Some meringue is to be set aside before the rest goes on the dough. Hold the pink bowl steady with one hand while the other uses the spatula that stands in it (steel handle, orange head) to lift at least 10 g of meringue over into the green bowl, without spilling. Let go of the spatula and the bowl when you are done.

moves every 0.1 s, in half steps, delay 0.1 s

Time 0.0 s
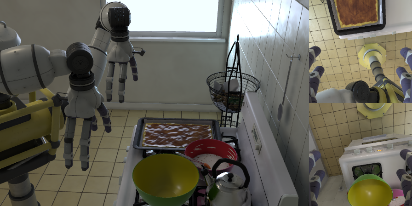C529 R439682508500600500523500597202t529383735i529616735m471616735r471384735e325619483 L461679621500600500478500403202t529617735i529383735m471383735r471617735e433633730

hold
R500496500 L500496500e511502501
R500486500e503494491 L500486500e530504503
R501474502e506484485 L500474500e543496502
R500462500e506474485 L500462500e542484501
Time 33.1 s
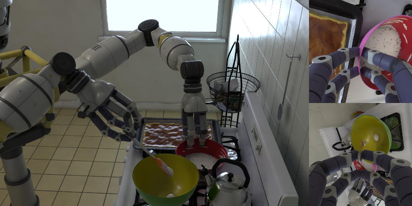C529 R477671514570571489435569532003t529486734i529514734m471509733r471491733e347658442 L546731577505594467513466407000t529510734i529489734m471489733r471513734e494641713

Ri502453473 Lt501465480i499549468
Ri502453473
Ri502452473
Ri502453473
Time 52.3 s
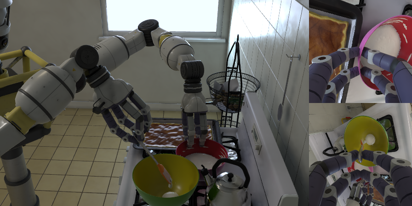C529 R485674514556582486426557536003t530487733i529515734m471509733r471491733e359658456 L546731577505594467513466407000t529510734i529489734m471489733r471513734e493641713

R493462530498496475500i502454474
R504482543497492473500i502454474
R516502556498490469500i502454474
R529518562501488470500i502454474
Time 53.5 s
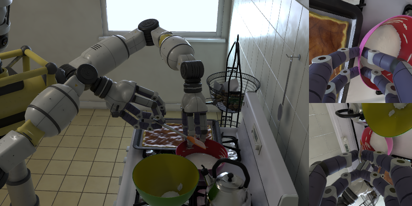C529 R505679546584554501447582522002t530487733i529515734m471509733r471491733e364675461 L546730577505594467513466407000t529510734i529489734m471489733r471513734e494640712

R526582521502496499500i502454474e500508500
R519588513i502454474e499506498
R517582507500498500500i502453474e501524502
R512586504i502454474e500524500
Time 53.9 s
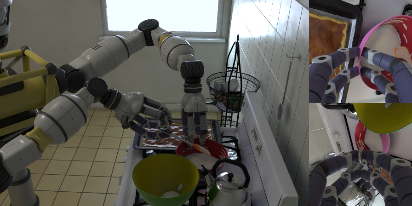C529 R512695552584554504447582521002t530487733i529515734m471509733r471491733e365678463 L546730577505594467513466407000t529510734i529489734m471489733r471513734e493641713

R511576503501500502500i502454474e501518502
R507564502i502454474
R507552502i502453474
R504542499i502453474 L500500500
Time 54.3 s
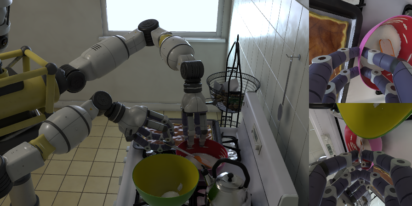C529 R514710553584555504446581521002t530487733i529515734m471509733r471491733e365684464 L546731577505594467513466407000t529510734i529489734m471489733r471513734e494641713

R504526499i502454474
R502512499i502453474
Ri502453474
R504508499501500491500i502453474
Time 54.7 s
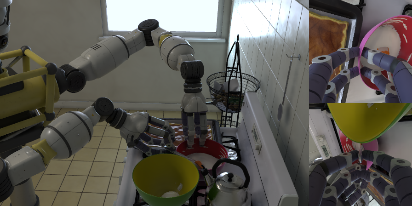C529 R515717553584555504446581521002t530487733i529515734m471509733r471491733e365687464 L546731577505594467513466407000t529510734i529489734m471489733r471513734e494641713

R509518501503500478500i502453474
R509526501506500466500i502454474
R504518501506500460500i502454474
R494508500507498458500i502454474
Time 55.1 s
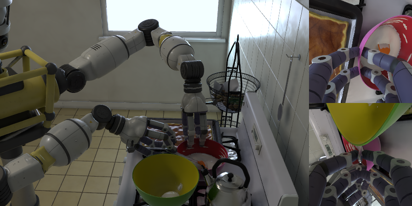C529 R517719553590544505456587523003t530487733i529515734m471509733r471491733e363695462 L546731577505594466513466407000t529510734i529489734m471489733r471513734e493641713

R483500499507498458500i502454475
R472498497508500460500i502454475
R465494495508500461500i502454475
R467494496506500466500i502454475
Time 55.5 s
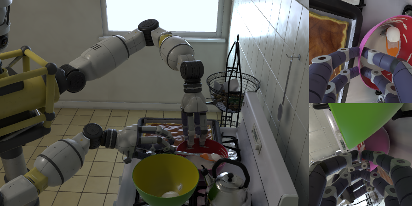C529 R514719553598518506481594527003t530487733i529514734m471509733r471491733e355717459 L546731577505594466513466407000t529510734i529489734m471489733r471513734e493641713

R473498496504500473500i502454475
R484500501503500482500i502454475
R493500498i502454474
Ri502454474
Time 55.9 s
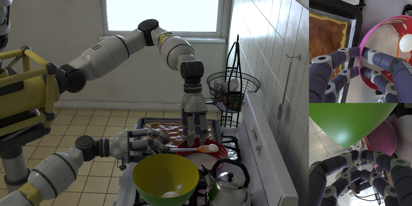C529 R509717552600501507497595530003t530487733i529515734m471509733r471491733e347733459 L546731577505594466513466407000t529510734i529489734m471489733r471513734e494641713

Ri502454474
Ri502454474
Ri502454474
Ri502454474
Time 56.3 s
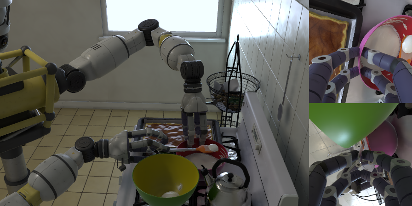C529 R508717552600499507499595530002t530487733i529515734m471509733r471491733e346734460 L546731577505594467513466407000t529510734i529489734m471489733r471513734e494641713

Ri502454474
R500500500499500498500i502454474
Ri502454474
Ri502454474
